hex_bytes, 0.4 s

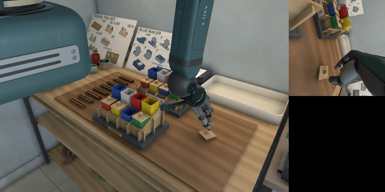R 220 430 547, 44 88 -18, 37 0 93, 15, tips 15 25 125, 15 68 126, 6 44 74. Base. Camera 498, 0 51 86, 100 0 0

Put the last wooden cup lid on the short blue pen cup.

8888008F9800800800D6D800800800800800800800800800800800800
